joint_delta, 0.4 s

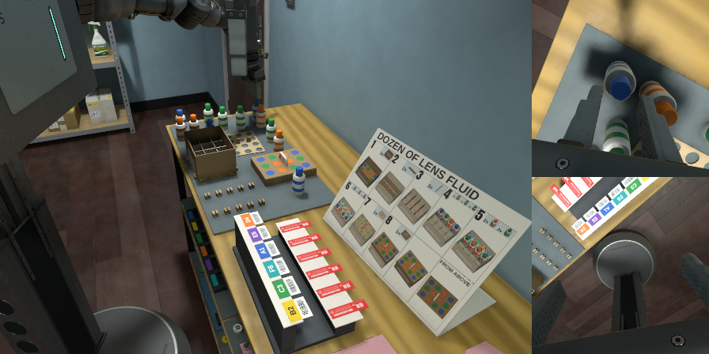R joints 151 -3 -146 91 -28 59 -173, 520 -82 563, 0 0 -100, 0 -100 0, 110. L joints 72 61 -123 29 -43 31 -60, 431 801 128, 12 11 -99, 67 -75 0, 34. Torso joints 889. Base. Camera 599 -632 730, -7 81 -58, 100 9 1

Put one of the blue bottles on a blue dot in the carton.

R501501500502500499500500 L436462495433551546533500 B500500500
